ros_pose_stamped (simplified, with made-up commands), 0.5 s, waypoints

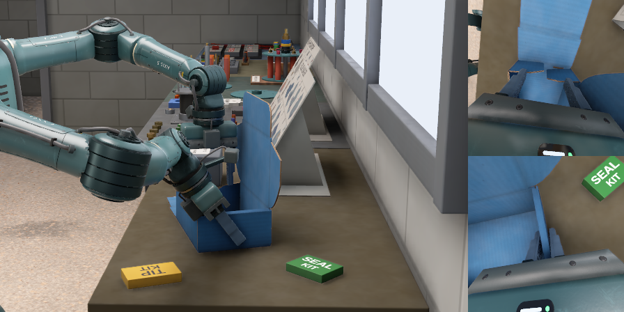R 538 -111 826, 58 -2 -81, 5 -100 6, 15. L 526 96 878, 1 -1 -100, 100 0 1, 75. Base. Camera 253 -1442 1305, 20 95 -23, 98 -21 0
right_pose: {position: {x: 0.5380, y: -0.1107, z: 0.8258}, orientation: {x: 0.951, y: 0.034, z: 0.306, w: 0.022}}
right_gripper: {position: 0.0150}
left_pose: {position: {x: 0.5258, y: 0.0959, z: 0.8777}, orientation: {x: 0.708, y: 0.706, z: -0.002, w: 0.008}}
left_gripper: {position: 0.0751}
base: {forward: 0.0000, left: 0.0000, turn_left: 0.000}

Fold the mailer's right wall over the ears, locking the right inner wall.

right_pose: {position: {x: 0.5479, y: -0.1121, z: 0.8267}, orientation: {x: 0.935, y: 0.044, z: 0.345, w: 0.063}}
right_gripper: {position: 0.0210}
left_pose: {position: {x: 0.5256, y: 0.0947, z: 0.8671}, orientation: {x: 0.709, y: 0.705, z: -0.004, w: 0.006}}
left_gripper: {position: 0.0750}
base: {forward: 0.0000, left: -0.0001, turn_left: 0.000}
